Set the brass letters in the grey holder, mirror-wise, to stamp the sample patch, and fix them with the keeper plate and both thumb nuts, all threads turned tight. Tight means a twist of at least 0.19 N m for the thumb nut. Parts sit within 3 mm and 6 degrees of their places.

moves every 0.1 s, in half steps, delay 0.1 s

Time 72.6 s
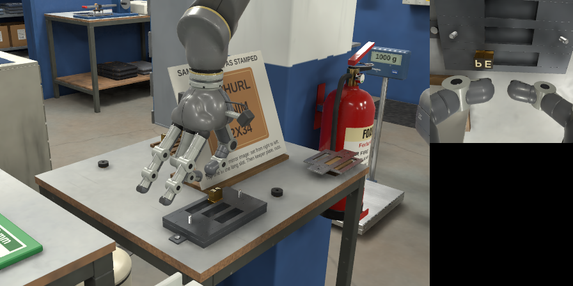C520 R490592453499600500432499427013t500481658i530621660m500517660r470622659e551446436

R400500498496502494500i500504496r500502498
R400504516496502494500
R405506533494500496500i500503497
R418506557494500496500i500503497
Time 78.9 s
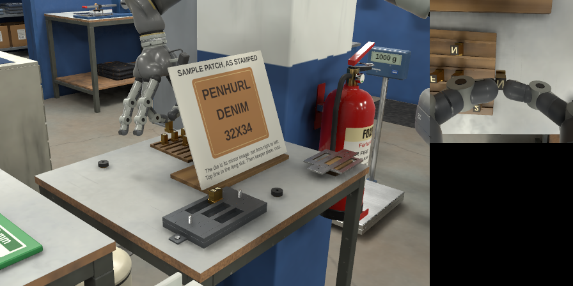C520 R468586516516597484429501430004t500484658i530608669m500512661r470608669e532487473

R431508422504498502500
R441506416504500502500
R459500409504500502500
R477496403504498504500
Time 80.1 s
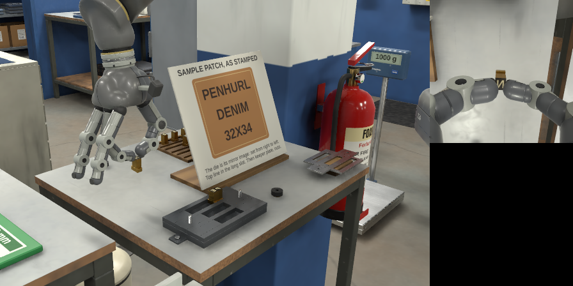C520 R466586457512599493431504428004t500484658i530607670m500512661r470607670e537459439

R597492471
R599494482502500500500
R592506491504500500500
R578522495
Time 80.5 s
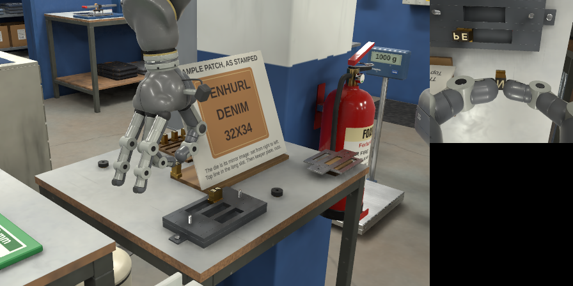C520 R487585451511599496431505428004t500484658i530607670m500512661r470607670e549446436

R550538502
R524548505500498500500
R510544504
R504532502
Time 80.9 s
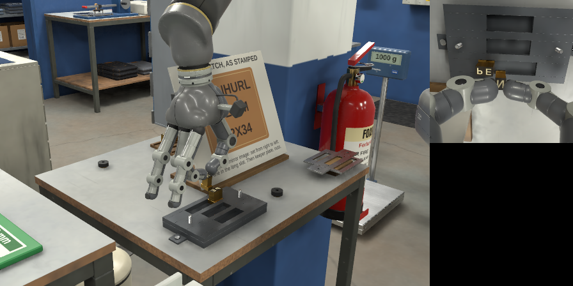C520 R497593451511599497432505427004t500484658i530607670m500512661r470607670e548448437

R500516500
R500504500
hold
hold
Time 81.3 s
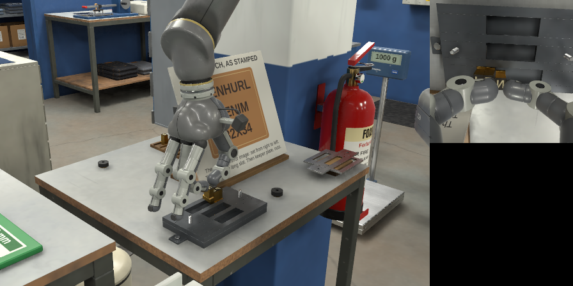C520 R497597451511599497432505427004t500484658i530607670m500512661r470607670e547449437

R500500500
R502504502496500504500
R502506502492498506500
R502504504494500506500
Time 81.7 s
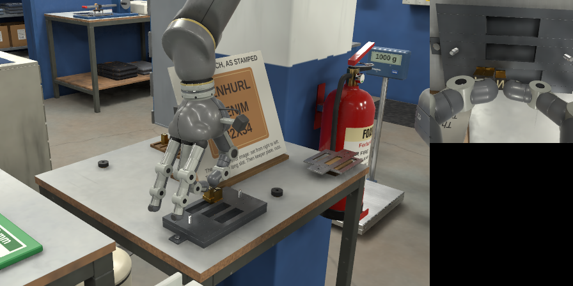C520 R497597451509599495432503427004t500484658i530607670m500512661r470607670e548449440

R502504502
R502504498
R502502498
R500502500496500496500
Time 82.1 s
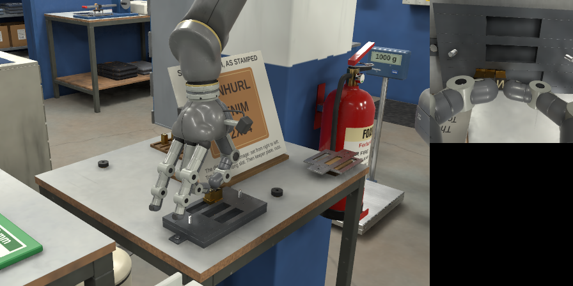C520 R498598451507600494432500427004t500484658i530607670m500512661r470607670e548449441

R498504502492500492500e486514508
R498508506490500488500
R498508506490500488500
R498504504494500492500
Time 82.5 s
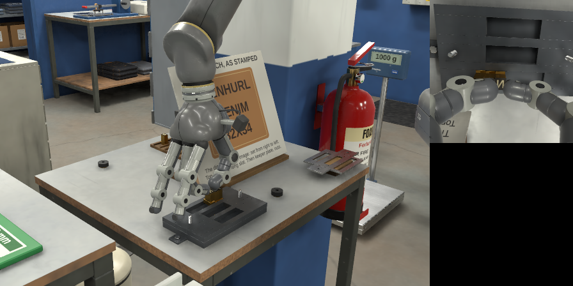C520 R497599452514598488432500427004t500484658i530607670m500512661r470607670e544453444

hold
hold
R500502502
Rt500502499m500496498
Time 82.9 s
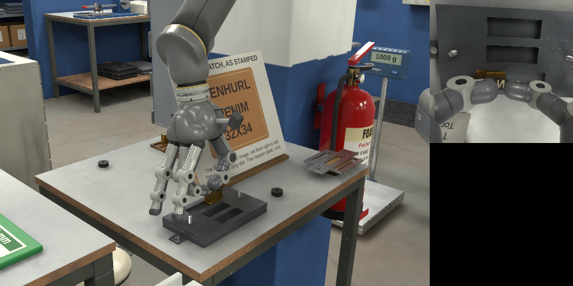C520 R497599452516598486432500427004t500485658i530607670m500512661r470607670e544453444

Rt500501500m500498499
Rt500499500m500501500
Rt500497500m500502500
Rt500496500m500504500
